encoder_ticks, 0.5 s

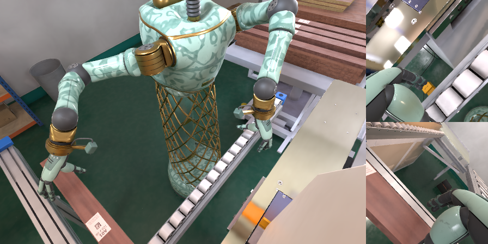R joints 101 127 86 110 -127 -78 61, 185 -562 965, 0 0 -100, 23 -97 0, 81, tips 13 -10 103, 18 89 104, 3 90 105. L joints 122 -11 41 85 -50 -47 80, 371 -32 920, -47 -10 -88, -86 -18 48, 81, tips 13 10 103, 18 -89 104, 3 -89 105. Torso joints 705. Camera 598 -413 1491, -56 33 -76, 58 81 -8
3198,3493,3030,3300,607,1158,2741,81,13,-10,103,18,89,104,3,90,105,3438,1924,2514,3012,1475,1519,2956,81,13,10,103,18,-89,104,3,-89,105,705

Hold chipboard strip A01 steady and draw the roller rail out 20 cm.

3198,3492,3020,3308,592,1154,2768,81,13,-10,103,18,89,104,3,90,105,3432,1926,2516,3012,1470,1517,2961,81,13,10,103,18,-89,104,3,-89,105,705
